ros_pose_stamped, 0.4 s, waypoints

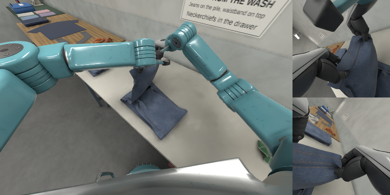R 642 -145 1073, 23 6 -97, 95 22 24, 1, tips 19 40 123, 21 58 125, 5 55 124. L 552 -28 1072, 24 5 -97, -95 -18 -24, 2, tips 20 -39 124, 24 -58 126, 4 -54 124. Base. Head -8 52. Camera 132 -10 1388, 61 -9 -79, -14 -99 0
right_pose: {position: {x: 0.6425, y: -0.1449, z: 1.0730}, orientation: {x: 0.619, y: 0.776, z: 0.094, w: 0.073}}
right_gripper: {position: 0.0010}
right_thumb: {thumb_x: 0.0189, thumb_y: 0.0401, thumb_z: 0.1231}
right_index: {index_x: 0.0210, index_y: 0.0577, index_z: 0.1247}
right_middle: {middle_x: 0.0045, middle_y: 0.0546, middle_z: 0.1243}
left_pose: {position: {x: 0.5523, y: -0.0281, z: 1.0720}, orientation: {x: -0.764, y: 0.633, z: -0.076, w: 0.095}}
left_gripper: {position: 0.0021}
left_thumb: {thumb_x: 0.0204, thumb_y: -0.0389, thumb_z: 0.1237}
left_index: {index_x: 0.0243, index_y: -0.0577, index_z: 0.1256}
left_middle: {middle_x: 0.0043, middle_y: -0.0543, middle_z: 0.1245}
base: {forward: 0.0000, left: 0.0000, turn_left: 0.000}
head: {pan: -0.139, tilt: 0.908}

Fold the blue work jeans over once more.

right_pose: {position: {x: 0.6649, y: -0.1258, z: 1.0728}, orientation: {x: 0.619, y: 0.776, z: 0.095, w: 0.075}}
right_gripper: {position: 0.0000}
right_thumb: {thumb_x: 0.0186, thumb_y: 0.0653, thumb_z: 0.1111}
right_index: {index_x: 0.0198, index_y: 0.0405, index_z: 0.1174}
right_middle: {middle_x: 0.0046, middle_y: 0.0473, middle_z: 0.1208}
left_pose: {position: {x: 0.5747, y: -0.0084, z: 1.0723}, orientation: {x: -0.764, y: 0.633, z: -0.077, w: 0.096}}
left_gripper: {position: 0.0000}
left_thumb: {thumb_x: 0.0190, thumb_y: -0.0661, thumb_z: 0.1106}
left_index: {index_x: 0.0195, index_y: -0.0384, index_z: 0.1167}
left_middle: {middle_x: 0.0047, middle_y: -0.0462, middle_z: 0.1205}
base: {forward: -0.0218, left: -0.0174, turn_left: 0.001}
